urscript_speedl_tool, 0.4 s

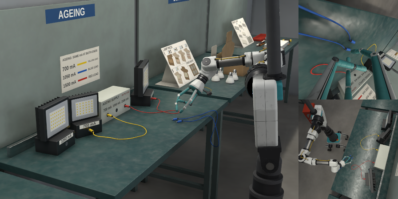R 179 764 2216, -56 73 -39, -60 -68 -41, 46, tips 0 53 154, 15 9 199, -16 9 199. Base. Camera 811, 0 30 95, 100 -1 0

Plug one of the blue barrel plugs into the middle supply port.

speedl(in_tool([-0.001, -0.033, 0.060, -0.01, -0.02, -0.01]), a=5)
rq_move(188)
set_thumb([0.000, 0.000, 0.000])
set_index([0.000, 0.000, 0.000])
set_middle([0.000, 0.000, 0.000])
set_base([0.000, 0.000, 0.000])
